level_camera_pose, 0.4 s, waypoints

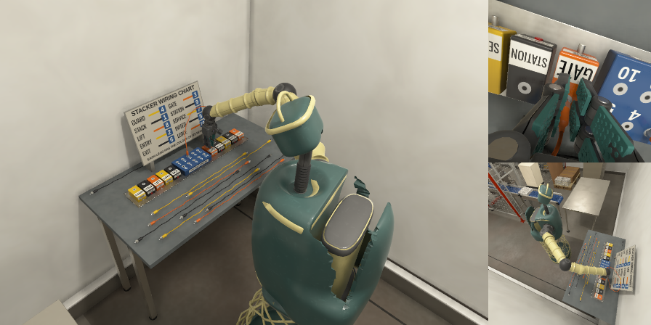R -195 1285 1761, -7 99 9, -67 2 -74, 12. Base. Camera 2212, 1 63 78, 100 -1 0
R451821690493599509433502426012 B500500500

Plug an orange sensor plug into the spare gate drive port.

R452822689495600507433502426000
